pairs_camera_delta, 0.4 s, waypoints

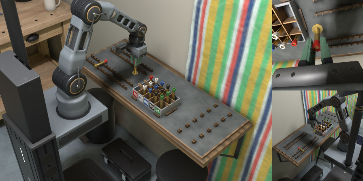R 1 -148 1801, -2 77 64, -66 -49 57, 15. Base. Camera 1216, 1 -76 -65

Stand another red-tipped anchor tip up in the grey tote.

position x=+48 y=+41 z=-50 rotation rx=-0.6 ry=-0.2 rz=+0.3 grip=-6 | base forward=+0 left=+0 turn_left=+0.0
